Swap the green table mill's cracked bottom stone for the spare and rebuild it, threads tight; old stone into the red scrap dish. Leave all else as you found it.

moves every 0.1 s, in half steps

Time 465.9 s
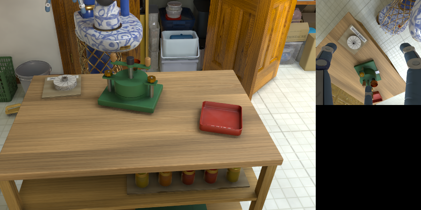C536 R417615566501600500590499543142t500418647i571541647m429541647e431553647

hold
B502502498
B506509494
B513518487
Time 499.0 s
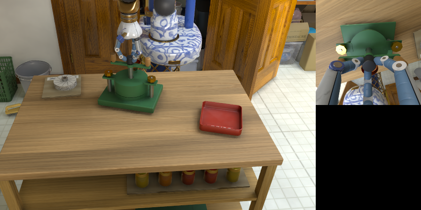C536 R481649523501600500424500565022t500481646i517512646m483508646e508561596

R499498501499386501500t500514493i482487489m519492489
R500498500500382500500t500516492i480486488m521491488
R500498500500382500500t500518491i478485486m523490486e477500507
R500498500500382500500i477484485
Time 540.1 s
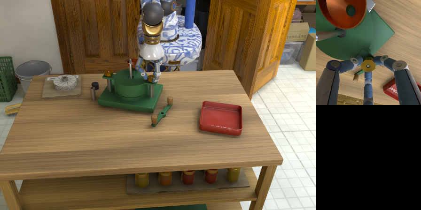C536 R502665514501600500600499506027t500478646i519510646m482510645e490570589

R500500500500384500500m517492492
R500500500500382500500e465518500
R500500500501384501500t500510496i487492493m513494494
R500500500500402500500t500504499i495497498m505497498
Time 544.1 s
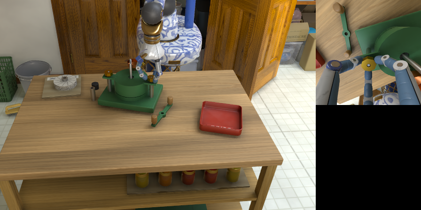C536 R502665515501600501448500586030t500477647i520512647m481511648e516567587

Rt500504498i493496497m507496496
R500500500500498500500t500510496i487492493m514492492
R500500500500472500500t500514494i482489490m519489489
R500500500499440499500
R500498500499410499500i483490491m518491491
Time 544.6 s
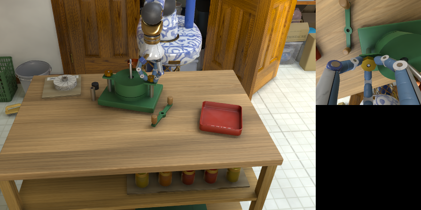C536 R502665515501600501431500573026t500479646i519511646m482509646e515567587

R500498500499392501500e471498507
R500498500499382501500
R500498500500382500500
R500498500500382500500
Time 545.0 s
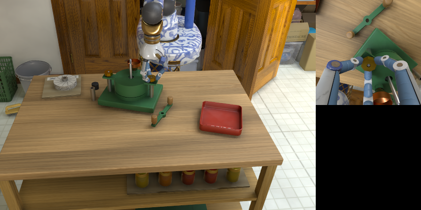C536 R502665515500600500400500499026t500479646i519512646m482509646e510567588

R500498500500382500500
R501498499500382500500
R501500499501382499500
R501500499501382499500
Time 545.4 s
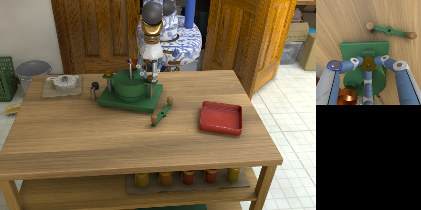C536 R502665515500600500436500423026t500479645i519512646m482509646e505567589

R501500499500382500500
R501500501500382500500i484489491m519492490
R501500501501380499500e467504503
R501500501501382499500
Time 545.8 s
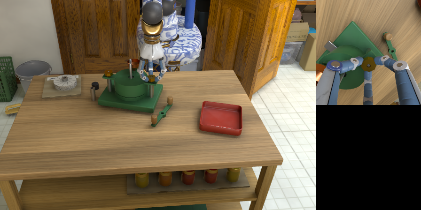C536 R502665514500600500519500402026t500479646i519512646m482509646e499567589

R501500501501382499500
R501500501500382500500
R501500501500384500500
R503500503500384500500
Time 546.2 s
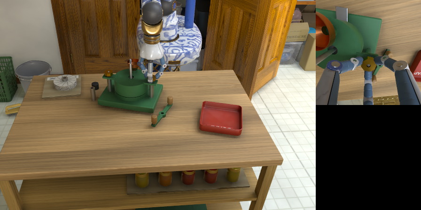C536 R502665514501600500587499451026t500479646i519511646m482509646e494569589

R501500501503382500500i484489491m519493491e466514501
R500500503503380500500
R500500503501382499500
R500502503500384500500
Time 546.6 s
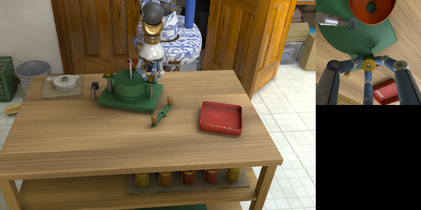C536 R502665514501600500593499535026t500479646i519511646m482510646e487572589

R500502503500384500500t500510496i486491493m516494493
R500502503501400501500t500504498i494496497m507497497
R497502503501422501500t500499500i500501500m499500500
R499502501500454500500t500499500i501501500m499501500
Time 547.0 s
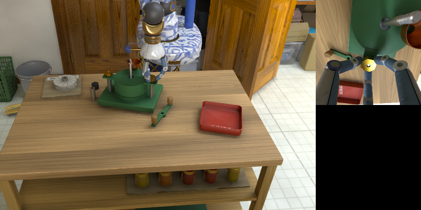C536 R502665514500600500546500589028t500477646i520512646m481510646e482574589

Rt500498500i501501500m499501500
Rt500498500i502500500m499502500
Rt500496500i504501500m497503500
Rt500495500i505502500m494505499
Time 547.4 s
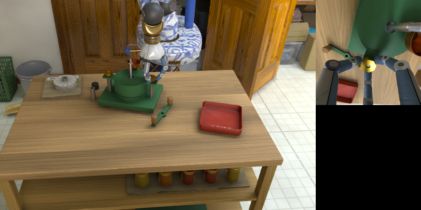C536 R502665515501600500539500592034t500475646i521513646m478511647e481575589

Rm495504500
R500498500500520500500t500497501e499500499
R500498500500554500500i502501500
R500500500500584500500
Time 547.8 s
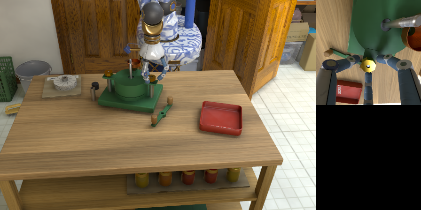C536 R502665515501600500555500583043t500470647i525515646m474515647e482574589

R501500501500604500500
R500498500500614500500
R500498500500618500500
R500498500500618500500
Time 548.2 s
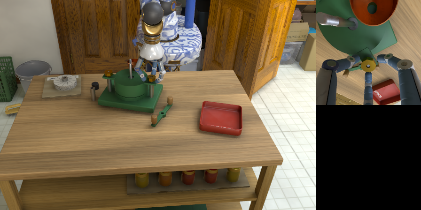C536 R502665515501600500599499517044t500470647i526515646m474515647e488571589

R500500500500616500500
R499498501500618500500
R499498501500618500500
R500498500500616500500
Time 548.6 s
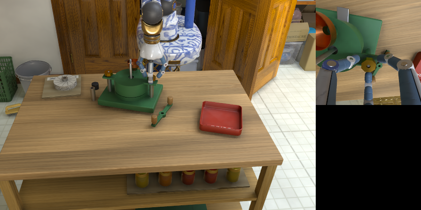C536 R502665515501600500576499435044t500470647i526515646m474515647e495568589

R501500499500616500500
R500500500500618500500e521496500
R500498500500620500500
R500500500500618500500
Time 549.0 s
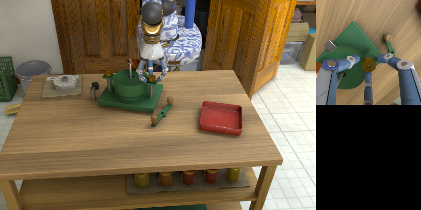C536 R502665515501600500500500400044t500470647i526515646m474515647e500567589

R500500500500618500500
R501500501500616500500
R500498500500616500500
R500498500500618500500
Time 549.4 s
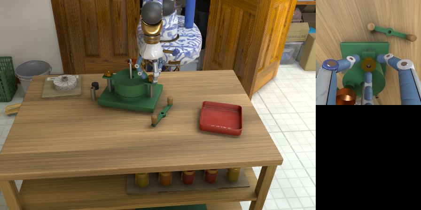C536 R502665515501600500424501435044t500470647i526515646m474515647e506567588

R500500500500620500500
R499500501501616501500
R500500500501618501500t500501500m501500500
R500500500500618500500t500506500i496498501m504497500
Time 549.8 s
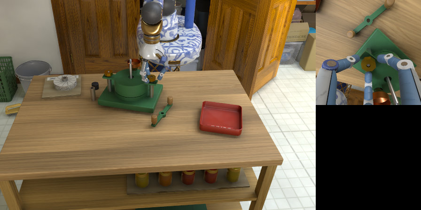C536 R502665515501600501402501517044t500470647i526515646m474515647e512567588

R500498500500618500500e517500498
R500498500500604500500t500506500i496498500m504497500
R500500500500582500500t500506500i495497500m505498500
R500500500500552500500t500505500i495497500m505498500
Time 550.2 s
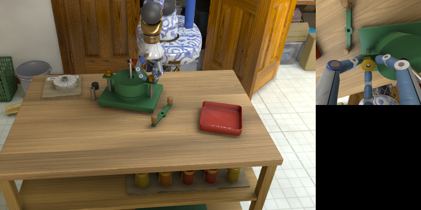C536 R502665514501600500440501580033t500477647i522513647m478512647e515567587

R500500500500522500500t500501500i495497500m505498500
Rt500502499i498499499m501499499
Rt500511495i488493494m511493494
Rt500519491i479488488m521488488
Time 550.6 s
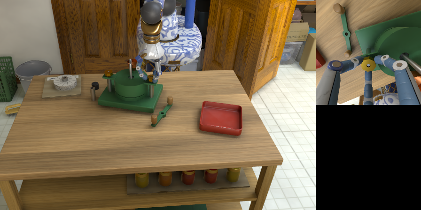C536 R502665514501600500449501586028t500478647i520511647m481511646e516567587

R500500500500478500500t500523488i473485483m526484483
R499498501500446500500m525484484
R499498501500416500500i475484484
R499498501499394501500
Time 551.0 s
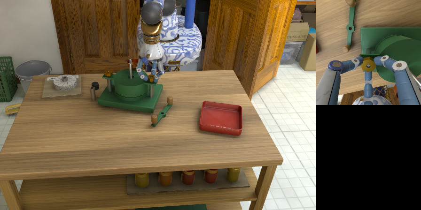C536 R502665514501600500422501563026t500480646i518512646m482511646e514567587

R500498500499384501500
R500498500500382500500
R500498500500382500500
R500498500500382500500
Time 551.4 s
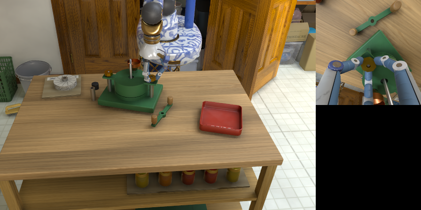C536 R502665515501600500402501482026t500480646i518512646m482511646e509566588

R500498500500382500500e469502504
R500498500500382500500
R500498500500382500500
R500498500500382500500
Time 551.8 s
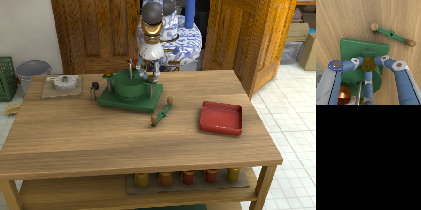C536 R502665515500600500451500413026t500480646i518512646m482511646e503567589

R500498500500382500500i476483484
R500498500500384500500
R500498500501382499500
R501498501501380499500
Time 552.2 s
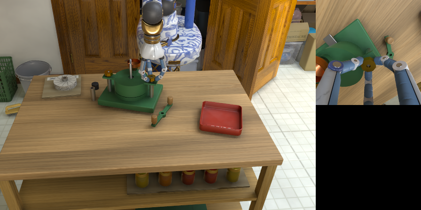C536 R502665514501600500535500407026t500480646i518511646m482511646e498568589

R501500501500382500500e467508503
R501500501500384500500
R500500500500382500500i477482484
R500500500500382500500
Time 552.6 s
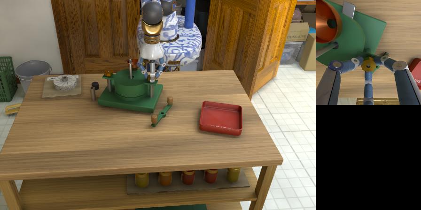C536 R502665514501600500594499467026t500480646i518511646m482511646e492569589

R500500503500382500500
R500500503501382499500
R500500503503382500500
R500500500501382501500
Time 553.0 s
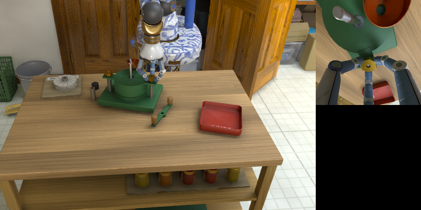C536 R502665515501600500586499551026t500480646i519511646m482511646e486572589

R500500500500396500500e467518500
R499500501500418500500
R499498501500446500500m523484485
R499494501
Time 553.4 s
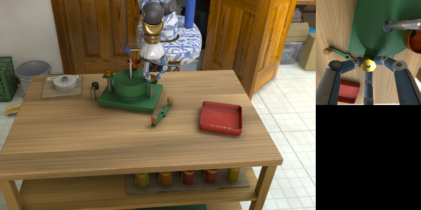C536 R502664515501600500541500591026t500480646i519511646m482511646e481575589

R499492501
hold
R500498500500500500500
hold
hold
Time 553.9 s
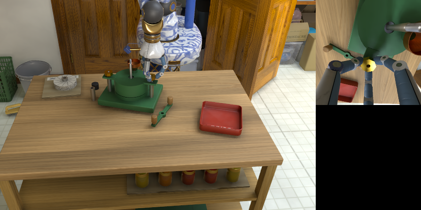C536 R502664515501600500539500592026t500480646i519511646m482511646e481575589

R500486500
R500464500
R501446499500516500500
R506440497500540500500m523483485
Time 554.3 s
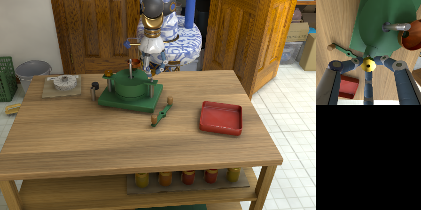C536 R502657514501600500543500590026t500480646i519511646m482511646e482573591

R518446487500568500500
R534458475500592500500
R544482465500602500500
R548506461500606500500
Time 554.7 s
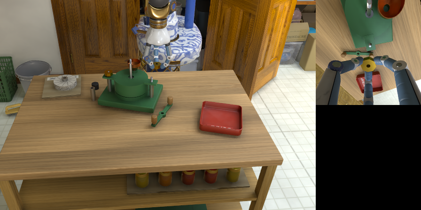C536 R508649510501600500587499549026t500480646i519511646m482511646e491571588

R550526463500608500500
R547536465500608500500
R543540467497610500500
R540544469497608500500e531522466
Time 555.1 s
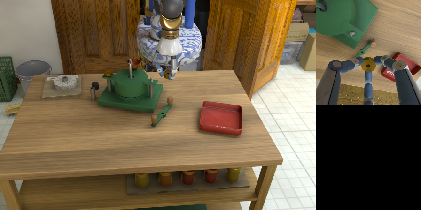C536 R518656502501600501596500472026t500479646i519511646m482511646e500575580

R537548472497608500500
R534552475500608500500
R534554475500608500500
R529554476500608500500
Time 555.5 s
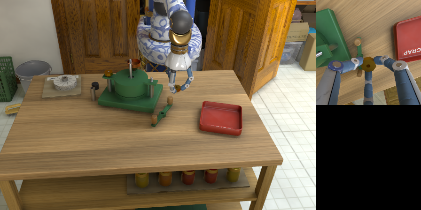C536 R526667497501600501547501412026t500479646i519511646m482511646e508581573

R526556479497608500500
R523558481497606500500
R520562487500592500500
R513562491500570500500
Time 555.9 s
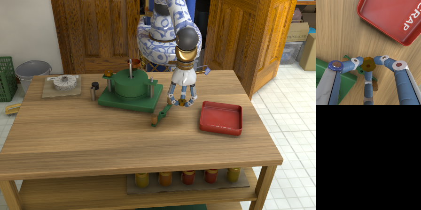C536 R531680493501600501473501404026t500479646i519511646m482511646e516588567

R509556495497542500500
R504546499497516500500i477482484m522482485
R500532500500504500500
R499520499500500500500
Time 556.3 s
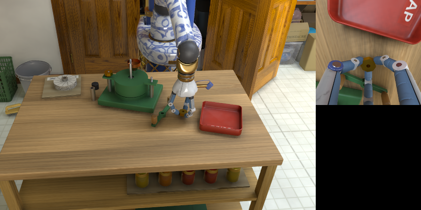C536 R532690492501600501455501411026t500479646i519510646m482510646e518593565

R500508500
hold
hold
Rt500521490i478484486m522484486
R500500500t500511496i489491495m511492495
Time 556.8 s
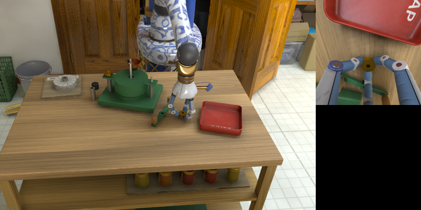C536 R533692492501600500455501411026t500479646i519510646m482510646e518593564

R500500500500498500500t500499500i500500501m500500501
R500500500500496500500i501500500m499500500
Rt500499499i501501499m499501499
R499500501500498500500t500499499i501501499m498501499
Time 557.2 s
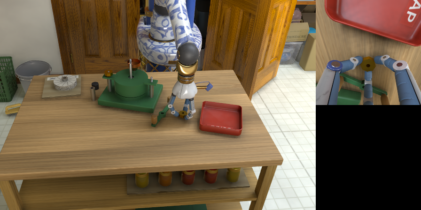C536 R533692492501600500457501410030t500477647i520512647m480511646e518593564

R499500501500498500500t500497500i502501500m497501500
R500498500500498500500t500492500i507504500m493504500
R500494500500498500500i506503500
R500478500500498500500m496503500
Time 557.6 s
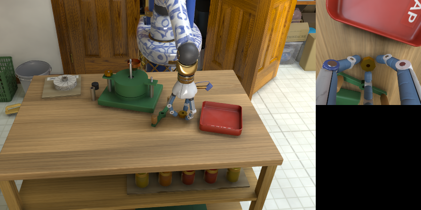C536 R532691492501600500458501409042t500470646i525514646m475514646e517593565

R499458501500502500500t500499500
R487430506500518500500
R471408513500540500500
R451398523500564500500e482442543
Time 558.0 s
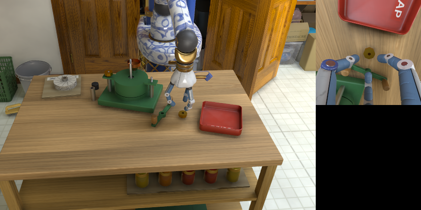C536 R530677493501600500446500416045t500469646i527515646m474515646e517585569

R433400534501584499500
R419408539501592499500
R412416543501592501500
R406424545501592501500
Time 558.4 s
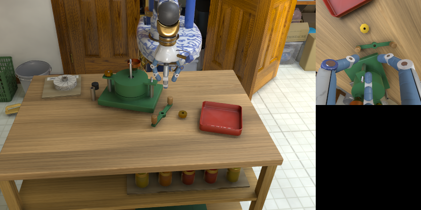C536 R513657501501600500406501465045t500469646i527515646m473515646e512573580

R402430547503592500500
R396438549503592500500
R393448552501594501500
R391460553501592501500
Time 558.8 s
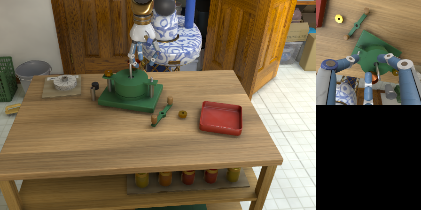C536 R491644510501600500405501533045t500469646i527515646m473515646e508566589

R387474554501592501500
R389498553503592500500
R394522550500590500500
R418554537501578501500
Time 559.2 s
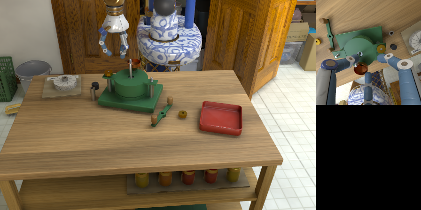C536 R467643521501600500447501585045t500469646i527515646m473515646e503564593

R444576527501564501500
R471572513501538501500
R490550507500516500500
R499526501
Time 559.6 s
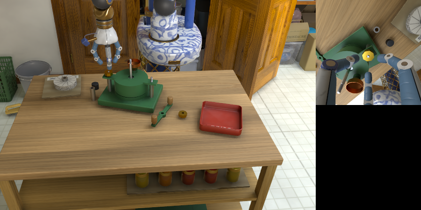C536 R459657525501600501477500597045t500469646i527515646m473515646e501567589

hold
hold
hold
R499508499500510503500
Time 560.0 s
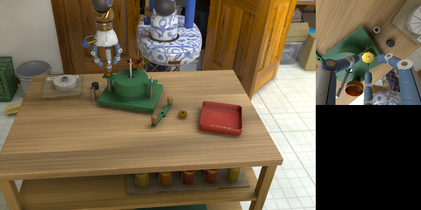C536 R459658525501600500477500597045t500469646i527515646m473515646e501567589

R497520497500518503500
R500530497500512500500
R501534499e490508492
R500528500
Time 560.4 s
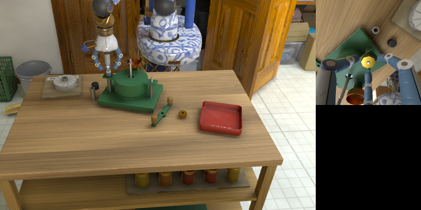C536 R459664524501600501485500599045t500469646i527515646m473515646e501569587

R499516499t500502500i498499500m501499500
R501506499t500508500i493496500m506497500
Rt500512500i490495500m509495500
R500500500500502500500i491495500m509495500
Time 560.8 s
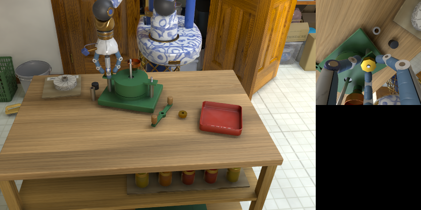C536 R459666524501600500485500599034t500476647i522512647m478513646e500569586

Rt500507497i490494496m510494496
R500500500500502500500t500516491i479487487m520488488
R500500500500504500500t500526484i468481476m531482477
R500498500t500528484i467481474m532481476
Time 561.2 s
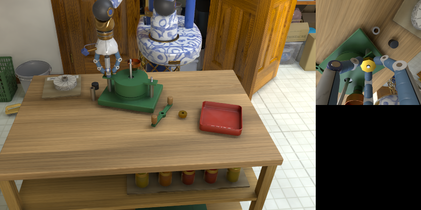C536 R459666524501600501487500599026t500479645i518511646m482511645e500570586

Rt500527484
hold
Ri468480475
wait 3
R500494500
hold
Rt500528483i467479473m532479474
hold
hold
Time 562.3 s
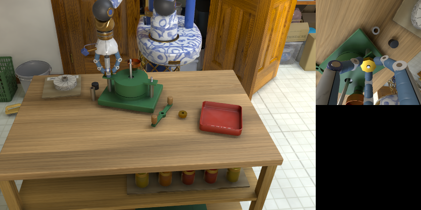C536 R459666524501600501488499599025t500480645i518511645m482511645e500570586

R500494500500466500500
R500494500500430500500
R500494500500402500500
R500494500499390499500
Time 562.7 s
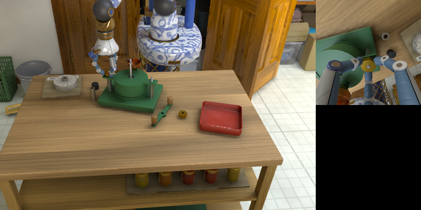C536 R459666524500600501438500578025t500480645i518511645m482511645e498569587

R499494501499384499500i467478473m532479474
R500494500500382500500
R500494500500382500500
R501494501500382500500
